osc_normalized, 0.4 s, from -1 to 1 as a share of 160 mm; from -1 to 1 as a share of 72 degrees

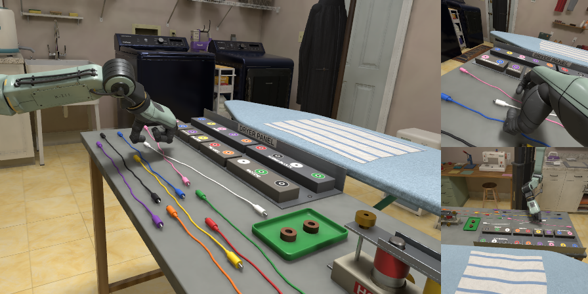R 402 -307 29, 30 30 -91, 73 -68 1, 26, tips 22 25 129, 22 87 131, 8 53 89, -13 49 80. Base. Camera -463 -716 329, 93 22 -31, 25 -97 6

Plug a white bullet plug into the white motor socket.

[0.103, 0.107, -0.157, 0.002, 0.007, 0.042, 0.71, 0.000, 0.023, 0.000, 0.007, -0.044, 0.000, 0.000, 0.000, 0.000, 0.000, 0.000, 0.000, 0.000, 0.000, 0.000]
